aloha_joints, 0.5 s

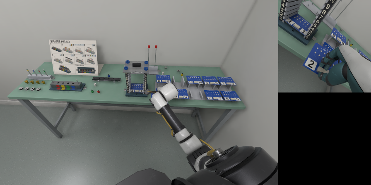R joints 7 24 101 2 -74 35, 474 -419 96, 5 -2 -100, 86 -51 5, 9, tips 15 33 125, 24 57 126, 6 57 125, -10 42 56, -22 42 51. Torso joints 413. Base. Head -28 45. Camera 58 -55 713, 62 -32 -71, -47 -88 -1
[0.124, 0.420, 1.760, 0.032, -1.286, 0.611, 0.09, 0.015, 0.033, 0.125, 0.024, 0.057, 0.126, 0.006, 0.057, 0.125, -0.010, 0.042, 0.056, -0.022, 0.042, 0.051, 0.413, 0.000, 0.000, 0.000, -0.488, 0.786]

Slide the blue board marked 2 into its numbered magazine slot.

[0.108, 0.446, 1.766, 0.058, -1.273, 0.626, 0.00, 0.016, 0.048, 0.120, 0.022, 0.049, 0.123, 0.006, 0.050, 0.122, -0.011, 0.042, 0.057, -0.021, 0.041, 0.052, 0.413, 0.030, 0.046, 0.055, -0.487, 0.787]
